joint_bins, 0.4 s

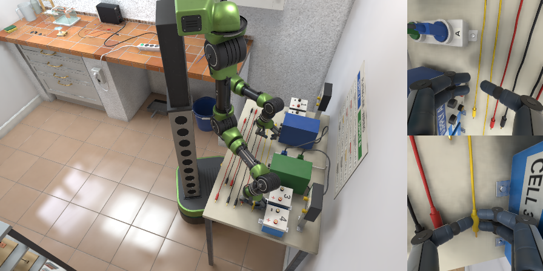R joints 66 -5 93 -21 -111 -44, 187 -520 0, 14 -7 -99, 89 -43 16, 6, tips 0 -11 127, 12 12 130, -12 11 130. L joints -57 12 84 10 -113 32, 347 -172 66, 32 -16 -93, -83 43 -36, 15, tips 0 17 130, 12 -16 131, -12 -16 131. Torso joints 776. Base. Camera -62 -1065 1180, 4 65 -76, 99 -10 -4

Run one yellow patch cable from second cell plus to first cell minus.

128 128 128 128 128 128 0 128 130 127 128 127 127 128 127 127 128 128 128 128 128 128 32 128 128 128 128 128 128 128 128 128 128 128 128 128
